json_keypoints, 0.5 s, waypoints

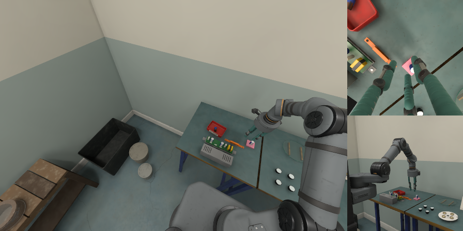R 599 -42 97, 8 3 -100, 100 -1 8, 40. Camera 7 205 807, 55 30 -78, 48 -88 0
{"arm": {"points": [589.6, -46.2, 216.6, 569.0, -42.1, 94.7, 629.1, -42.5, 99.5]}}

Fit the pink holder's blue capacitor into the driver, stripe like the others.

{"arm": {"points": [599.5, -82.6, 200.0, 568.7, -82.0, 80.2, 629.0, -82.4, 79.8]}}
